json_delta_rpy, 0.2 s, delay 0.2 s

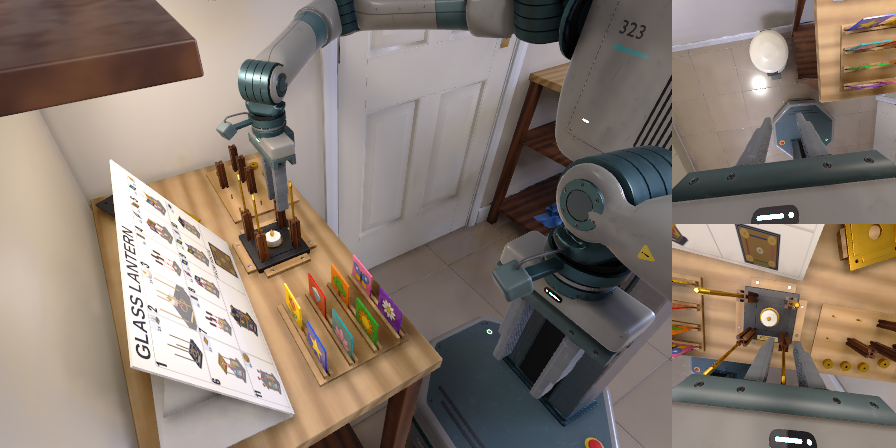R 526 -412 95, 0 0 -100, 7 -100 0, 36. L 407 140 178, 0 0 -100, 6 -100 0, 46. Base. Camera 719 265 630, -33 -67 -66, -90 45 -1

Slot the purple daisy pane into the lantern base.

{"right": {"position": {"x": -0.5, "y": 1.6, "z": 43.8}, "rotation": {"roll": 0.1, "pitch": -0.2, "yaw": 0.5}}}
